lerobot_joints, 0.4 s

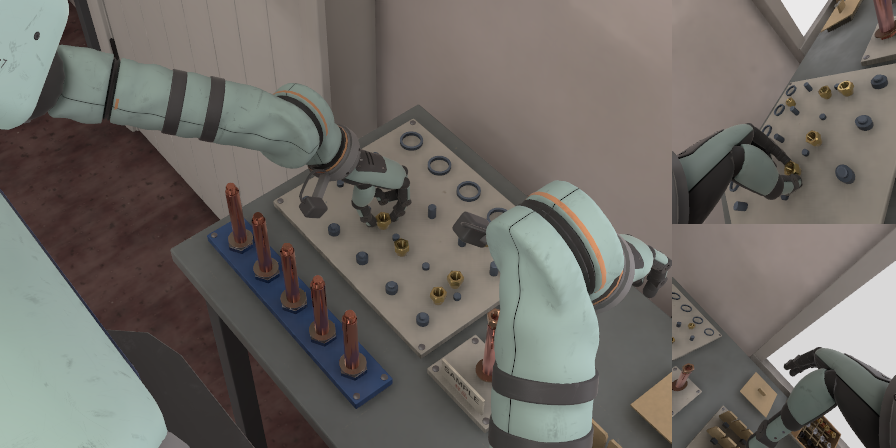R joints 31 13 -18 121 62 -142 86, 449 -130 269, 0 0 -100, 100 0 0, 81, tips 13 -10 103, 18 89 104, 3 90 105. L joints 32 43 -54 79 50 -42 35, 500 227 15, 0 0 -100, -93 37 0, 6, tips 13 -26 105, 13 -53 105, 5 -36 62. Torso joints 377. Base. Camera 2 -404 998, 35 52 -78, 80 -61 -4
{"right_j1.pos": 30.8, "right_j2.pos": 12.8, "right_j3.pos": -18.0, "right_j4.pos": 120.8, "right_j5.pos": 62.0, "right_j6.pos": -142.1, "right_j7.pos": 85.8, "right_grip.pos": 100, "right_thumb_x.pos": 12.6, "right_thumb_y.pos": -10.3, "right_thumb_z.pos": 103.3, "right_index_x.pos": 17.8, "right_index_y.pos": 89.0, "right_index_z.pos": 104.3, "right_middle_x.pos": 3.4, "right_middle_y.pos": 89.6, "right_middle_z.pos": 105.3, "left_j1.pos": 32.3, "left_j2.pos": 43.5, "left_j3.pos": -54.2, "left_j4.pos": 79.5, "left_j5.pos": 49.5, "left_j6.pos": -41.6, "left_j7.pos": 35.4, "left_grip.pos": 8, "left_thumb_x.pos": 12.7, "left_thumb_y.pos": -25.8, "left_thumb_z.pos": 104.6, "left_index_x.pos": 13.0, "left_index_y.pos": -53.4, "left_index_z.pos": 105.4, "left_middle_x.pos": 5.3, "left_middle_y.pos": -36.3, "left_middle_z.pos": 62.0, "t1.pos": 376.5, "forward.pos": 0.0, "left.pos": 0.0, "turn_left.pos": 0.0}

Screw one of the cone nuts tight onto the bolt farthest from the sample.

{"right_j1.pos": 30.8, "right_j2.pos": 12.8, "right_j3.pos": -18.0, "right_j4.pos": 120.8, "right_j5.pos": 62.0, "right_j6.pos": -142.1, "right_j7.pos": 85.8, "right_grip.pos": 100, "right_thumb_x.pos": 12.6, "right_thumb_y.pos": -10.3, "right_thumb_z.pos": 103.3, "right_index_x.pos": 17.8, "right_index_y.pos": 89.0, "right_index_z.pos": 104.3, "right_middle_x.pos": 3.4, "right_middle_y.pos": 89.6, "right_middle_z.pos": 105.3, "left_j1.pos": 32.3, "left_j2.pos": 43.5, "left_j3.pos": -54.1, "left_j4.pos": 79.5, "left_j5.pos": 49.6, "left_j6.pos": -41.6, "left_j7.pos": 35.4, "left_grip.pos": 0, "left_thumb_x.pos": 13.7, "left_thumb_y.pos": -30.9, "left_thumb_z.pos": 103.0, "left_index_x.pos": 13.4, "left_index_y.pos": -48.3, "left_index_z.pos": 104.1, "left_middle_x.pos": 5.3, "left_middle_y.pos": -36.3, "left_middle_z.pos": 59.0, "t1.pos": 376.5, "forward.pos": 0.0, "left.pos": 0.0, "turn_left.pos": 0.0}
